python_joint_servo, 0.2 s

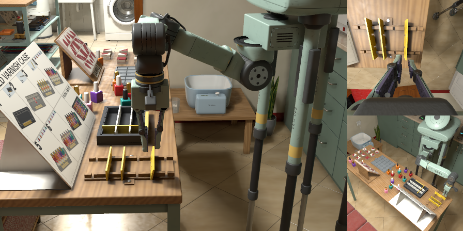R joints -2 116 -88 76 -65 98 -1, 639 392 104, -1 0 -100, -99 16 1, 16. Torso joints 571. Base. Camera 790 1277 562, -21 -89 -40, -97 22 1
arm.servo_j([-0.041, 2.021, -1.541, 1.320, -1.132, 1.708, -0.011])
arm.gripper.move(0.016)
torso.move(0.571)
base.move(0.000, 0.000, 0.000)

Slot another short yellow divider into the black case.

arm.servo_j([-0.047, 2.007, -1.557, 1.328, -1.141, 1.690, 0.014])
